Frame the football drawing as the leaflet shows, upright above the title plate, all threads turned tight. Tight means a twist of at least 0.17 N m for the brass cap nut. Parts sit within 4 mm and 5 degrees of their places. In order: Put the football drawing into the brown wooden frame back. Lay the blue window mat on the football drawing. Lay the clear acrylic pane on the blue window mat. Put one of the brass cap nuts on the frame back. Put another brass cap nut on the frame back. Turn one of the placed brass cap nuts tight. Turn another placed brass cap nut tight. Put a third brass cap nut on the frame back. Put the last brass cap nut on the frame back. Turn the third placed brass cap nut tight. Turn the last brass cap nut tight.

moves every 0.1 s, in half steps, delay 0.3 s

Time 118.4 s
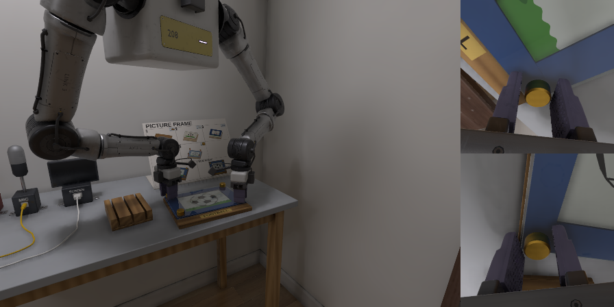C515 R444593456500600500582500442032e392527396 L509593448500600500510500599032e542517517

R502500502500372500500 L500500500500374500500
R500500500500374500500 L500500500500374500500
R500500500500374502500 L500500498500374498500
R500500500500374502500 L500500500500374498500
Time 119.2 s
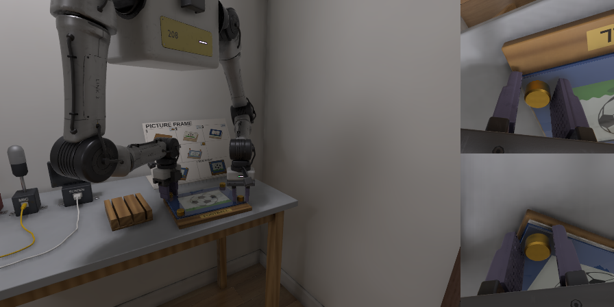C515 R444593456500600500538500592032e423535378 L509593448500600500401500489032e512525527

R500500502500374502500 L500500500500374500500
R502500500500382502500 L500500500502382500500e400504466
R500500500500396500500 L500500500502396500500
R502500500500426500468 L500500500500426498468
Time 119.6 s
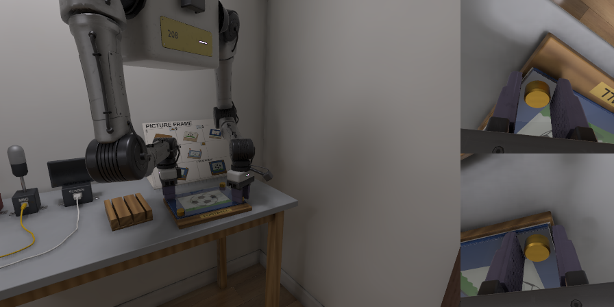C515 R444593456501600500452501588032e443535376 L509593449500600500447500415032e491528526

R500498502500464502500 L498500500500464498500
hold
hold
R500500500
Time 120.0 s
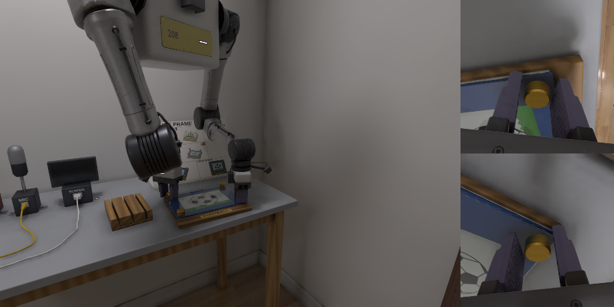C515 R444594456501600500406501534032e461531378 L509593449500600500517500401032e472528519

hold
L500500500
hold
R500500500500528500500 L500500500500528500500
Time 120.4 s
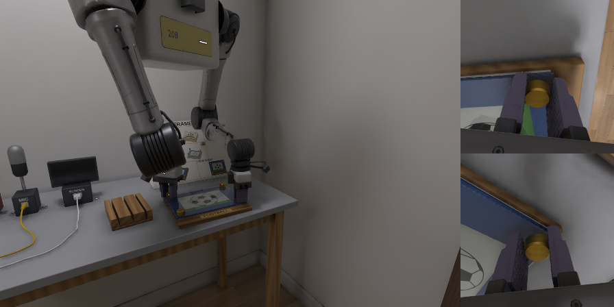C515 R444593456500600500404500530024e462531378 L509593449500600500521500402024e471528518

R500500502500574500500 L500500498500574500500
R500500502500612500500 L500500498500612500500
R500500502500626500500 L500500498500626500500e617496537
R500500500500628498500 L500500500500628500500
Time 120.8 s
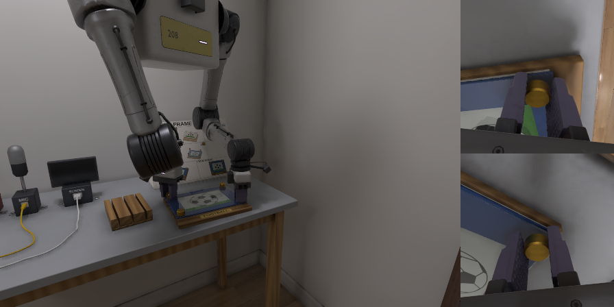C515 R444593456500600500409500542023e460531378 L509593449500600500508500400023e473528519

R500500500500628498500 L500500500500628500500
R500500500500628500500 L500500500500626500500
R500500500500626500500 L500500500500626500500
R500500500500626500500 L500500500500626500500
